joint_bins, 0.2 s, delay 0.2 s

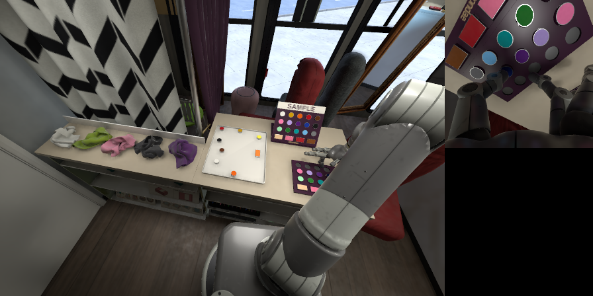R joints 34 35 -6 102 -4 49 -95, 501 -338 50, 4 3 -100, 80 59 5, 41, tips 0 -34 176, 30 124 157, 0 31 178, -30 123 159. Torso joints 758. Base. Camera 15 164 771, 62 6 -78, 10 -99 0

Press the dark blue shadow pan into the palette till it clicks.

130 130 129 128 130 127 127 67 128 129 128 128 128 128 128 128 128 128 128 128 128 128 128 128
